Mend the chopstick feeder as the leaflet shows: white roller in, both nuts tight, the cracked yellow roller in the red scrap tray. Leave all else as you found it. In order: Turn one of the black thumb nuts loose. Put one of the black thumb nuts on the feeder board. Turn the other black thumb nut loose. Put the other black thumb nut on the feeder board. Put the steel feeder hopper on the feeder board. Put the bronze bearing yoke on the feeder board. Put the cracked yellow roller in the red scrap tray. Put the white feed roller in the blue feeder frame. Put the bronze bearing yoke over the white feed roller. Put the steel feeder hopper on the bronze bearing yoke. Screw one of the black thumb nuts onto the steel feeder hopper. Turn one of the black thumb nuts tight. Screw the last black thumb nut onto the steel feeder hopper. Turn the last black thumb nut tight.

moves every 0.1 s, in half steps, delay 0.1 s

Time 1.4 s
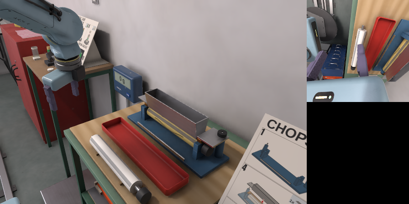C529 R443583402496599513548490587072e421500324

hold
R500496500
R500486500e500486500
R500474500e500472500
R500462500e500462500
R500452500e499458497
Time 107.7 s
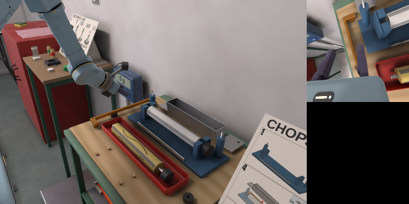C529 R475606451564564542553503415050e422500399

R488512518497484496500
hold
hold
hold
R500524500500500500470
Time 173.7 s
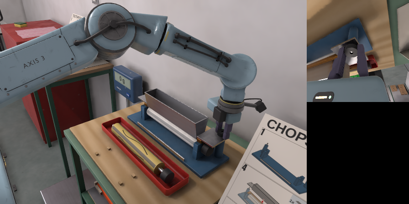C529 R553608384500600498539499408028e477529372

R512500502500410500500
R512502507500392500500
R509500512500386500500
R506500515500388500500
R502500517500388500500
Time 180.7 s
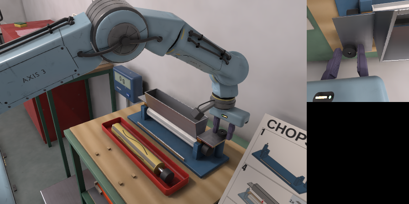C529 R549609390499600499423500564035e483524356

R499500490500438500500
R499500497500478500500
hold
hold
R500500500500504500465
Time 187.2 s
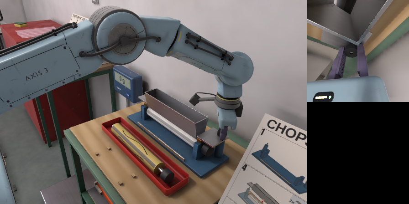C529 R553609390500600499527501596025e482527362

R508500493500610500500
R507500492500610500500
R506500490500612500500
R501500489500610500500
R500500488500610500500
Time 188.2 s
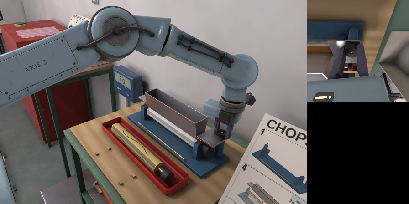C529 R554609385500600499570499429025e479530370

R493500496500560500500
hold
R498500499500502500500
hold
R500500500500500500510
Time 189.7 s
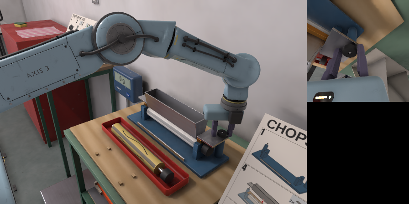C529 R556609388500600499600500509035e481531366

R495500513500394500500
R490498513500394500500
R486500508500392500500
R487500502498402499500
R491500500498442499500
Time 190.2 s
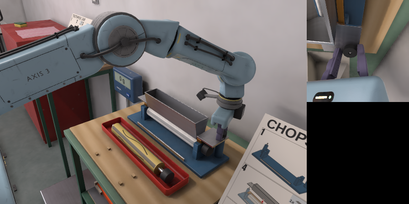C529 R553609390500600499546501589035e482529363

R497500501500480500500
hold
hold
R499500497500506500465
R499500497500516500500
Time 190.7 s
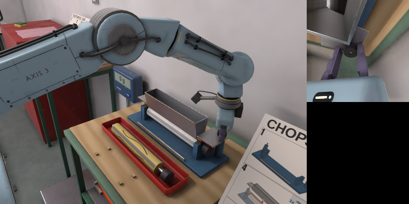C529 R553609391500600499531501595035e482528362

R505500496500554500500
R508500493500594500500
R509500491500610500500
R507500488500614500500
R505500487500616500500
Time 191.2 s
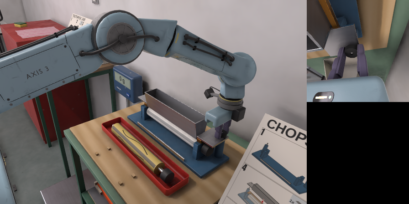C529 R554609389500600499585501553025e481529365

R502500488500614500500
R499500486500614500500
R496500486500614500500
R493500487500614500500
R491500488500608500500
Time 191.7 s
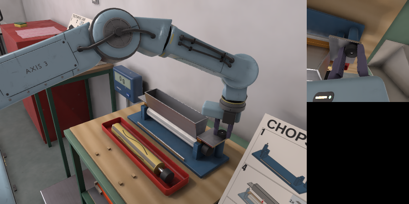C529 R555609386500600498587499451025e479531369

R492500493500570500500
hold
hold
hold
R499500497500504500540
R499496497500504500540
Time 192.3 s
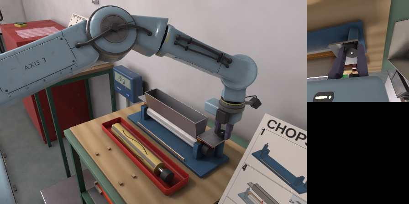C529 R554609385500600498562499421025e478530372

R499476497500504500540
R500452500500502500537
R498428499
R498412499500496496500
R492412498501490482500e457416499
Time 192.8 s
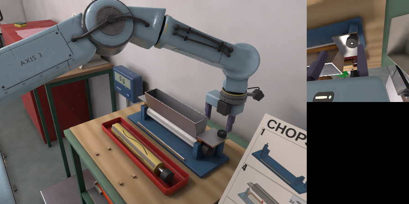C529 R554600384500600498560499420072e476525371

R484420496501484466500e434392504
R478438499502480460500e422396509
R478466499505480459500e430418507
R481486496506480460500
R480490495506480460500
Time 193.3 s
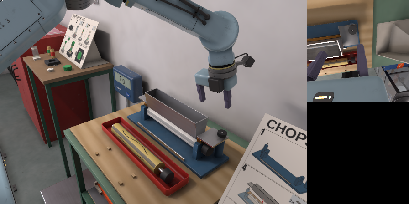C529 R550582384528596503568482429072e460501372

R479490497505482462500
R480494498506484469500
R483498497506486476500
R483500497508488477500
R483500497505490478500
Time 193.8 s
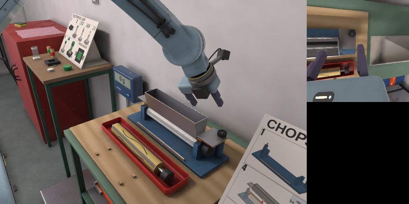C529 R545580383555582516571464439072e453487362

R483496497505488478500
R482496499507488479500e523488414
R480486495509490480500
R473480499507490483500
R480484498504494489500
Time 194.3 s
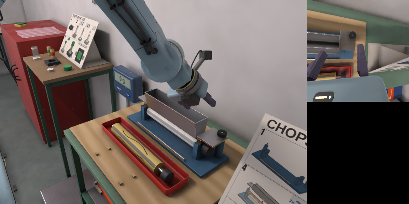C529 R539579383568568527569454444072e457483341

R493494501
hold
hold
hold
hold
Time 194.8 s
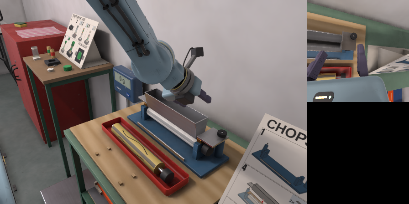C529 R537577383570564530568452444072e457481337

hold
hold
hold
hold
hold
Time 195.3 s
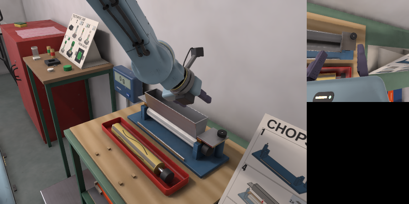C529 R537577383570565530568452444072e457481337

hold
hold
hold
hold
hold
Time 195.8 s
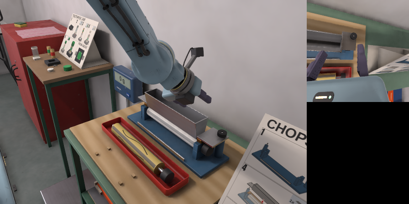C529 R537577383570565530568452444072e457481337

done
